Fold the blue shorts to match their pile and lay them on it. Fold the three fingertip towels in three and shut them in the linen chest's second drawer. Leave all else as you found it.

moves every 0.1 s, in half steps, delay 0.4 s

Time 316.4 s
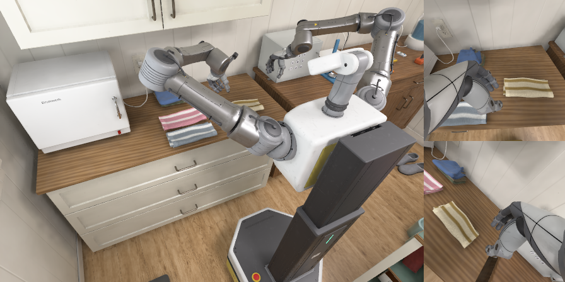C545 R590669547500600500440500580049t513518634i525583635m507583635r489584631e689593517 L523671512553584513567468432033t515474634i525426636m507425635r489425631e465597418

L484506492481418440500
L480508490478416441500
L479510489474414441500
L475514487472412440500
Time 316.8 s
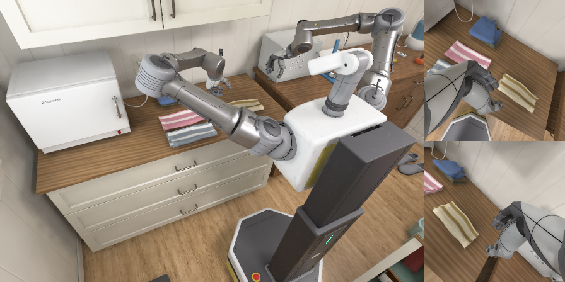C545 R590669547500600500440500580049t513518634i525583635m507583635r489584631e689593517 L523671512569559541571433478033t515474634i525426636m507425635r489425631e462601414

L473516483469412440500
L473518478467412441500
L476520475466412442500e489520481
L481520471464414444500e489520481
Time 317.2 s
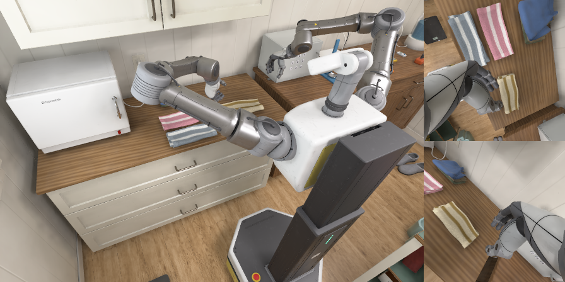C545 R590669547500600500440500580049t513518634i525583635m507583635r489584631e689593517 L517672512553541574530409528033t515474634i525426636m507425635r489425631e460604409

L483520468464416444500e491518480
L485520467463418446500e493516481
L488518466462420448500e493516481
L494514468463424450500e493514481
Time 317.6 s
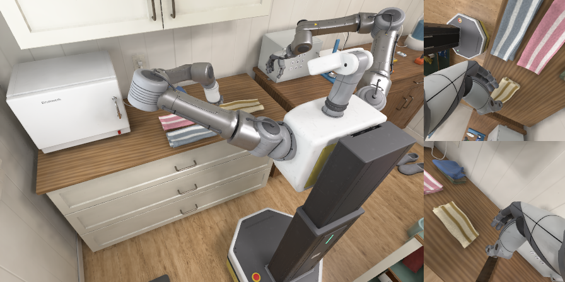C545 R590669547500600500440500580049t513518634i525583635m507583635r489584631e689593517 L510677508515546587462421548033t515474634i525426636m507425635r489425631e457607404

L499514468465428451500e495516485
L502512471464432453500
L503508473467438455500
L502504478469442459500
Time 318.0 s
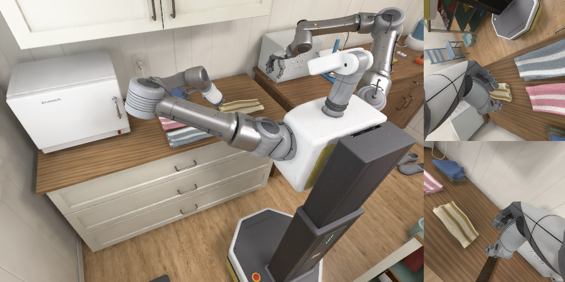C545 R590669547500600500440500580049t513518634i525583635m507583635r489584631e689593517 L506682501489566574416454529033t515474634i525426636m507425635r489425631e456609400

L504502479470448462500e496514488
L506500483472454466500e495514490
L504500486476458471500e496512491
L505498489480464475500
